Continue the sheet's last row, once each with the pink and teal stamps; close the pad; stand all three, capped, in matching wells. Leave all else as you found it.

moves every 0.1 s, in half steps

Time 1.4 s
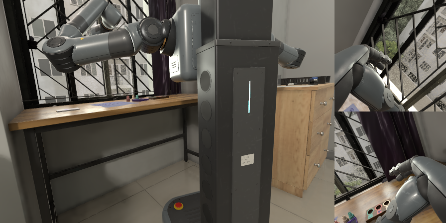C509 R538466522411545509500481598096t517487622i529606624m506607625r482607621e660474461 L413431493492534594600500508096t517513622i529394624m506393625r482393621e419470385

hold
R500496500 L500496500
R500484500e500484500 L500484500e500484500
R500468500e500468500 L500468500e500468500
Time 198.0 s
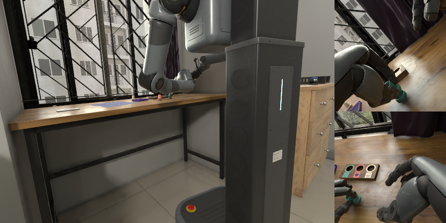C509 R532498556447571453449518584028t517516624i526577625m506543575r487540567e643448506 L508512539472583548539555427007t516467623i524447624m506441624r486457556e485492421

L504504494
L505502490
L505502488498500498500
L500500496487500493500
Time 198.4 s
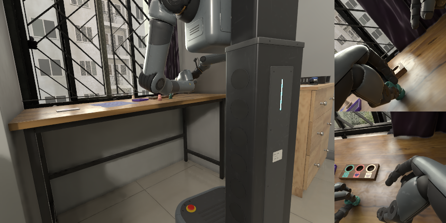C509 R532498556447571453449518584028t517516624i526577625m506543575r487540567e643448506 L509513537472584547539555426007t516467623i524447624m506441624r486457556e486493419

L495498508473498486500e506494524
L493498515467498482500e493484543
L493502515467500480500e487478547
L491506515467500482500e487476545
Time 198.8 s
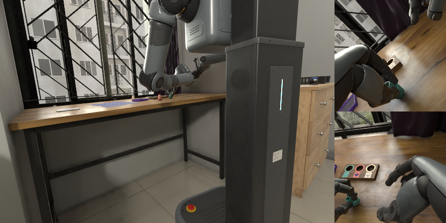C509 R532498556447571453449518584028t517516624i526577625m506543575r487540567e643448506 L509513539483595527545532417007t516467623i524447624m506440624r486457556e485490426

L493510513471500484500e487476543
L496514506481500489500e492486525
L496518502e499496508
L498518500
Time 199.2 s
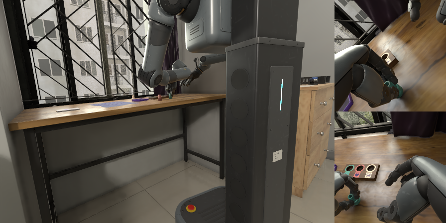C509 R532498556447571453449517584028t517516624i526577625m506543575r487540567e643448506 L508514540491599514546516413007t516467623i524447624m506440624r486457556e483487432

L498516500498498500500
L496508500496498498500
L496500500494500496500
L498500502
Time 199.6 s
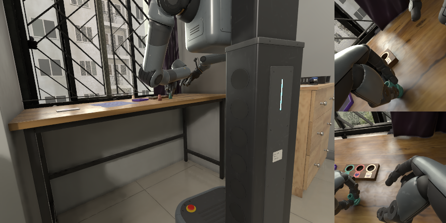C509 R532498556447571453449517584028t517516624i526577625m506543575r487540567e643448506 L508514540492599511547513413007t516466623i524447624m506440624r486457556e483486433

hold
hold
L500510498504500504500
L500520498504500506500
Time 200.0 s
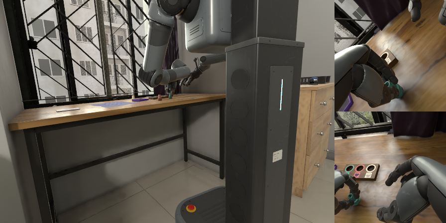C509 R532498556447571453449517584028t517516624i526577625m506543575r487540567e643448506 L508514540491599512547514413007t516466623i524447624m506440624r486457556e483486433

L498524498i499507497m500512495
L496528498
L496528498500498500500
Li499509496m500512495
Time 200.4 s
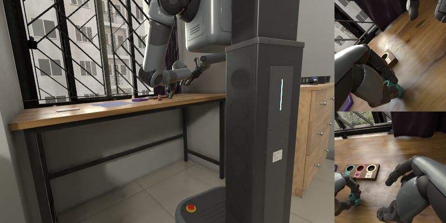C509 R532498556447571453449517584028t517516624i526577625m506543575r487540567e643448506 L508514540490598514547517413006t516466623i524446624m506439624r486457556e483487433

L496512500496500498500
L494500502492500497500
L494498502
hold
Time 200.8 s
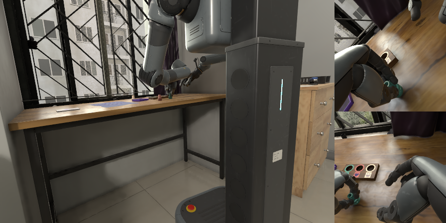C509 R532498556447571453449518584028t517516624i526577625m506543575r487540567e643448506 L508514540491599510547513413006t516465623i524447623m506439624r486457556e483486433

hold
hold
Lt502484495i499506498m500509497
Lt501495499i500502500m500503499
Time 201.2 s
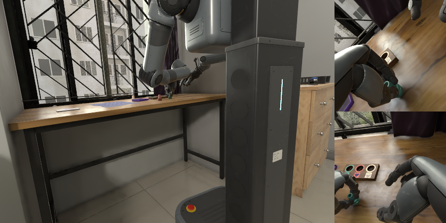C509 R532498556447571453449517584028t517516624i526577625m506543575r487540567e643448506 L507514540491599511547514413006t516465623i524447623m506439624r486457556e483486433

Lt500501500i500499500m500499500
L500500500t500501500i500499500
Lt500501500i500498500m500498500
Lt500502500i500497500m500498500
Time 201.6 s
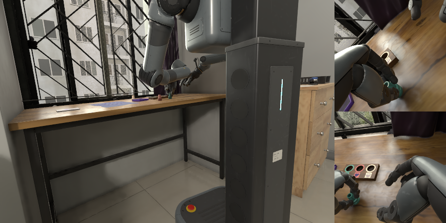C509 R532498556447571453449518584028t517516624i526577625m506543575r487540567e643448506 L507514540491599511547514413010t516468623i524445624m506437625r486457556e483486433

Lt500506500i501491500m500494500r500501502
Lt501510500i501485501m500491500r500501505
Lt501508500m500493500r500501505
Lm500497500r500501505
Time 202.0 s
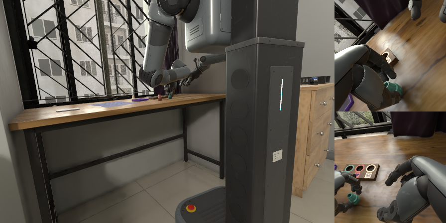C509 R532498556447571453449518584028t517516624i526577625m506543575r487540567e643448506 L507514540491599511547514413029t517476623i525432625m506429625r487458560e483486433

Lr500501505
Li500499500m500501500r500501504
Lr500501503
L500498500
